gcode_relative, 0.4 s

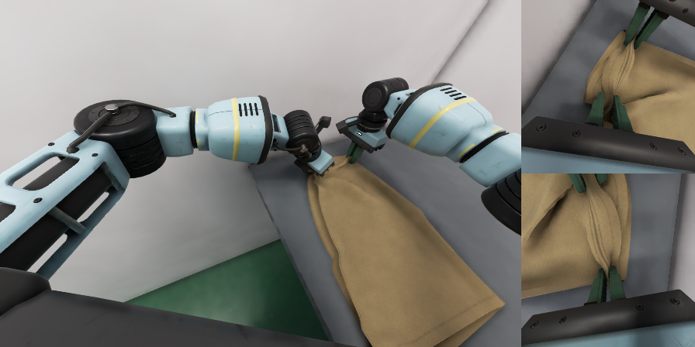R 674 -226 838, 0 -1 -100, 83 56 0, 8. L 607 -113 839, 34 -43 -84, -74 -67 4, 15. Base. Head 8 48. Camera 215 12 1231, 66 9 -74, 14 -99 0

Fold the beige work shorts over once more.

T1 G91 G1 X0.0 Y0.0 Z0.0 A0.0 B0.0 C0.0 S5.8
T2 G91 G1 X-1.3 Y-1.9 Z0.4 A0.0 B0.0 C0.0 S13.7
